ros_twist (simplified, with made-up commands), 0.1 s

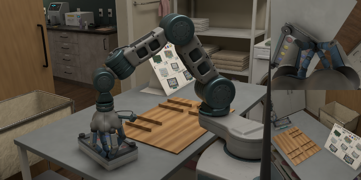R 456 248 72, 0 0 -100, 38 92 0, 19, tips 0 -19 156, 19 0 157, 0 19 157, -19 0 157. Base. Camera -276 959 634, 61 -73 -32, -78 -63 -5

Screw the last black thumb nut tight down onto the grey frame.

twist: {linear: {x: 0.002, y: -0.002, z: -0.009}, angular: {x: -0.03, y: -0.06, z: -2.22}}
gripper: {position: 0.004}
thumb: {thumb_x: 0.000, thumb_y: 0.000, thumb_z: 0.000}
index: {index_x: 0.000, index_y: 0.000, index_z: 0.000}
middle: {middle_x: 0.000, middle_y: 0.000, middle_z: 0.000}
ring: {ring_x: 0.000, ring_y: 0.000, ring_z: 0.000}
cmd_vel: {linear: {x: 0.000, y: 0.000}, angular: {z: 0.00}}
